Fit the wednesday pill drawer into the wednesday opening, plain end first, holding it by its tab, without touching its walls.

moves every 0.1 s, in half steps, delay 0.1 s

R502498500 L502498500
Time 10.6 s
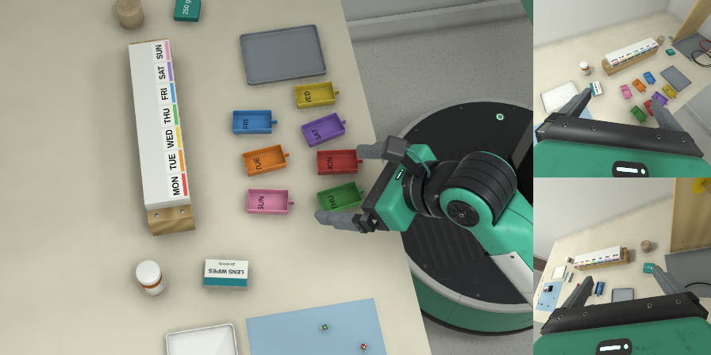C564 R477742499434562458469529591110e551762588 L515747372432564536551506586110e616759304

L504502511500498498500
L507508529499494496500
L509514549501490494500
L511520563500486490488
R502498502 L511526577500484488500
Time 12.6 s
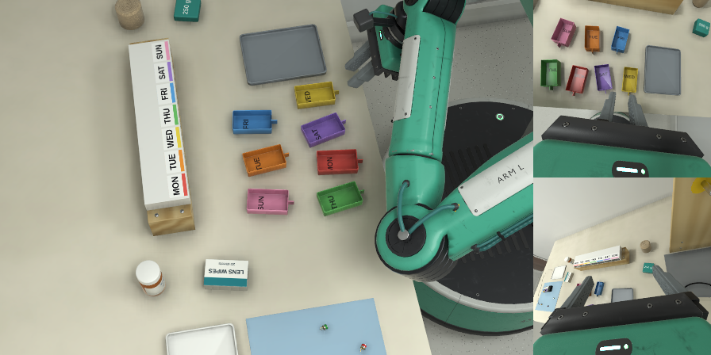C564 R477742499434562458469529591110e550761588 L525790445450586495490500599024e544761355

L508554523e474470525
L507544515e480472514
L503528508e487480506
L502510502e496490501
Le500498498
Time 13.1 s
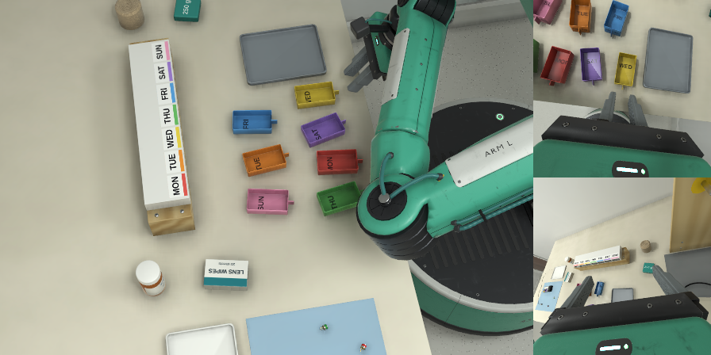C564 R477742499434562458469529591110e550762588 L526802450451587493486501599024e537754362

hold
hold
R502498500
hold
L504496497
hold
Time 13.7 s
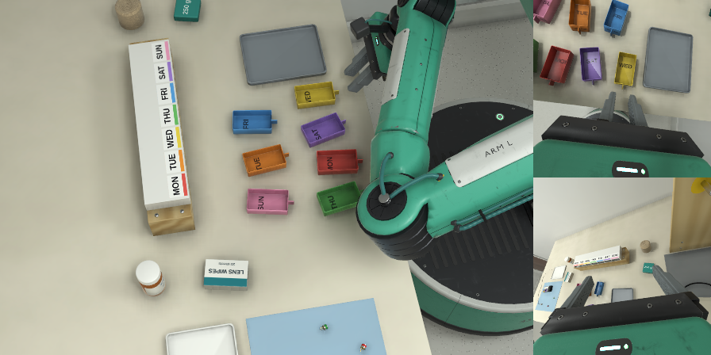C564 R477742499434562458469529591110e551762589 L527802450452587493486500599024e537754362

hold
L502500500
L496506499e498492498
L491512497e493482497
L489518498502498500500e489476498
L487524498e493486497
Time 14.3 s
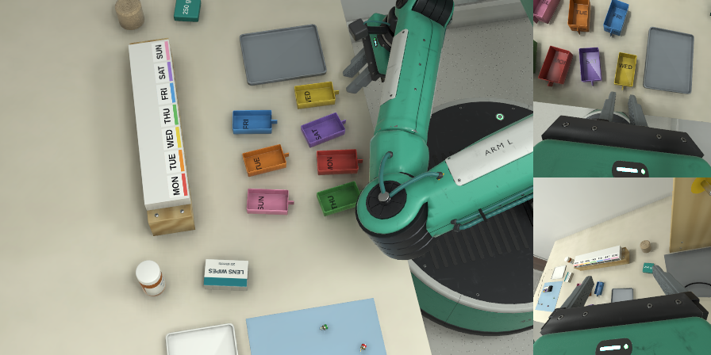C564 R477742499434562458469529591110e551761589 L526803449452587493486500599024e536752362

L489524498
L491520497
L495516497
L498512498
hold
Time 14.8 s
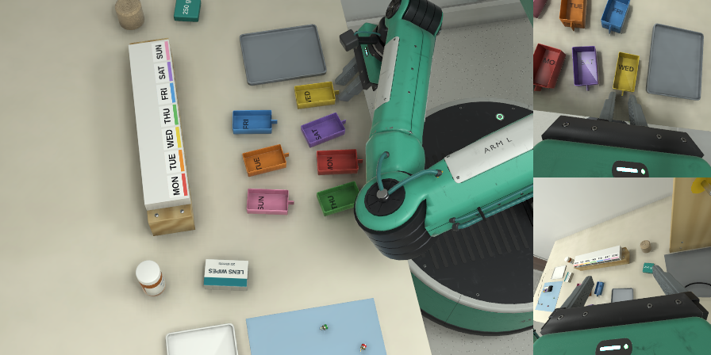C564 R477742499434562458469529591110e551762588 L523809449452588493486500599024e536751362

hold
L502498498500500500476
hold
hold
L502498500
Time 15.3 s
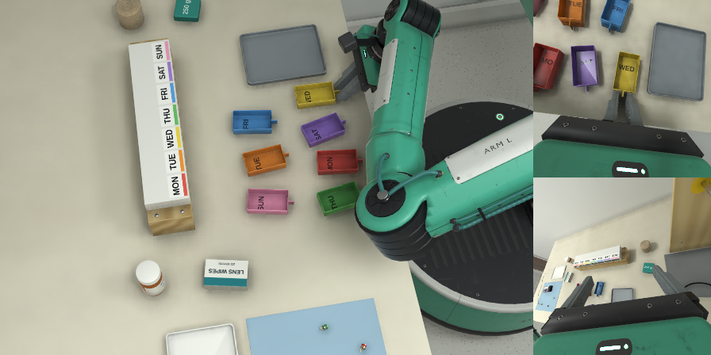C564 R477742499434562458469529591110e551762589 L522810449452588493486500599003e536751361

hold
hold
hold
L502490498
L499478496
L492466491
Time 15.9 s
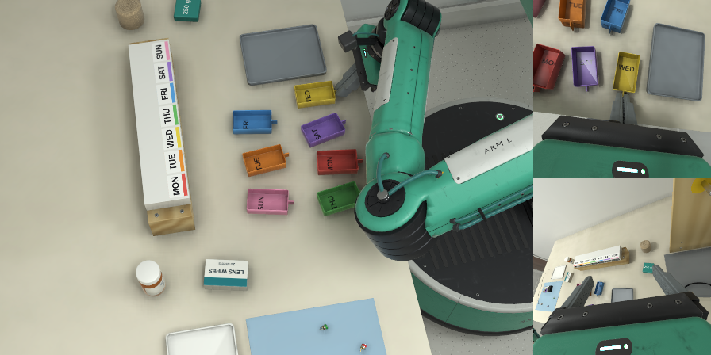C564 R477742499434562458469529591110e551762589 L522809449452588493486500599001e536751361

L485460484
L471458473
L459460463
L443464451e506456450
L436472446500498500500e509458450
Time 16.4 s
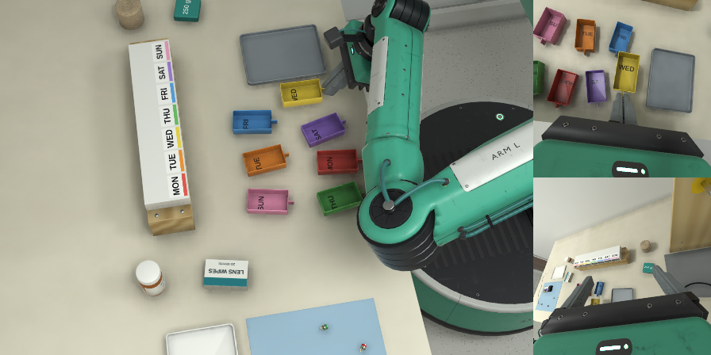C564 R477742499434562458469529591110e551762589 L514799443452588493486500599001e536745355

L429476443e513464449
L427482444e515472457
L426490448e514478463
L424492448500498502500e513480469
L429496454
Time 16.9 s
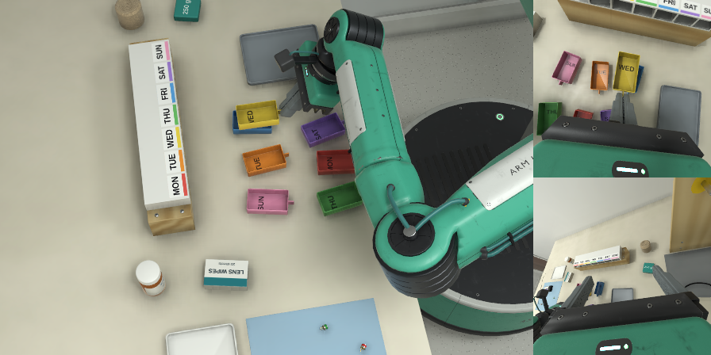C564 R477742499434562458469529591110e551762589 L494795428453588493484500599001e539735343

L437496462
L444498471
L454498480
L465500486
L476500490
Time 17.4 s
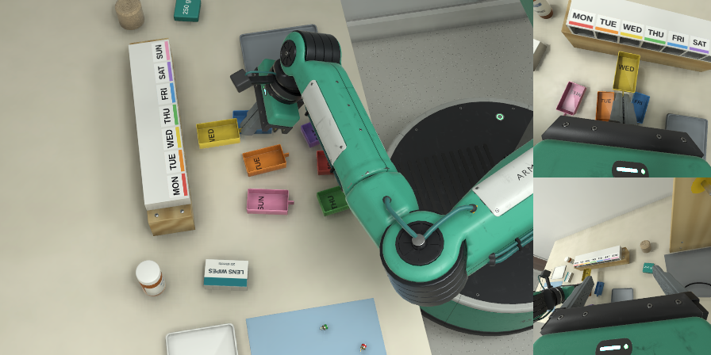C564 R477742499434562458469529591110e551761589 L479795420452588492484500599001e540733339

L489500496
hold
hold
hold
L500498498
L493498497
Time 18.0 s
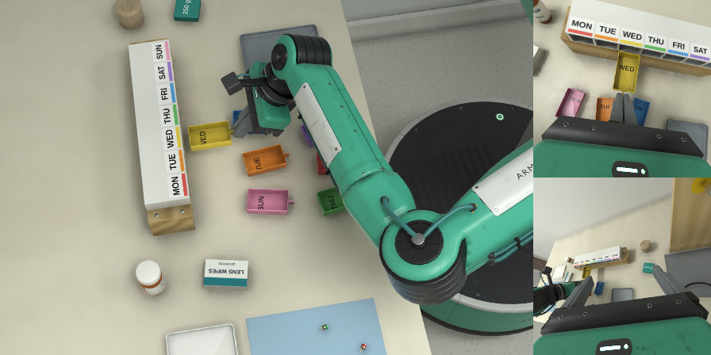C564 R477742499434562458469529591110e551761589 L476795419452587492484500599001e540733339

L491498497
L491498497
L493498497
L493498497
L493498497
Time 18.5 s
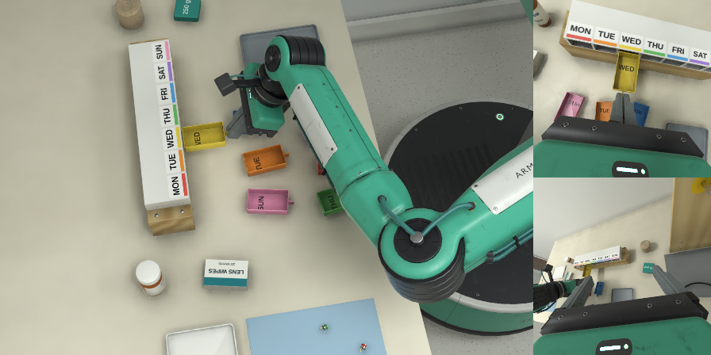C564 R477742499434562458469529591110e551761589 L474795419452587492484500599001e540733340

L493498497
hold
hold
hold
L495498497
L487498496
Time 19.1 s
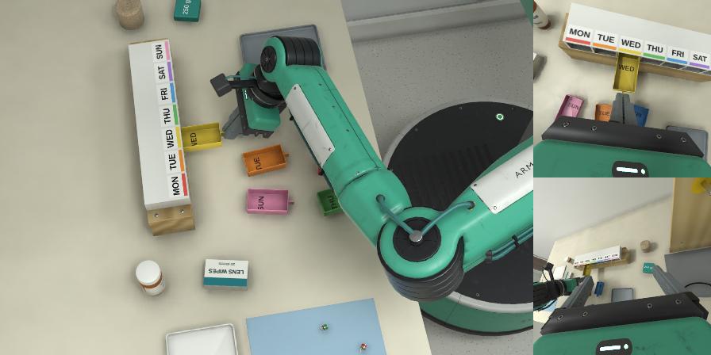C564 R477742499434562458469529591110e551761589 L472795419452587492484500599001e539733340

L479496496500500498500
L471496495e490490512
L464498494
L466498492
L466498492
